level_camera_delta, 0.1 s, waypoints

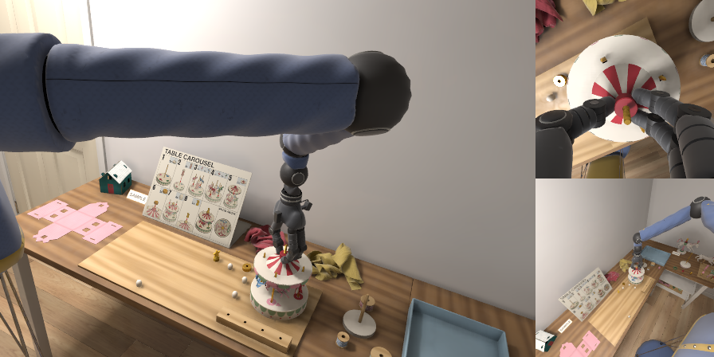R 120 692 885, 2 100 -4, 58 -4 -81, 18, tips 0 -23 177, 15 19 178, -15 18 178. Base. Camera 1645, 4 45 89, 100 -10 0

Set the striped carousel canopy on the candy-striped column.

R500502500500500500504t500498500i500503500m500503500 B500500500
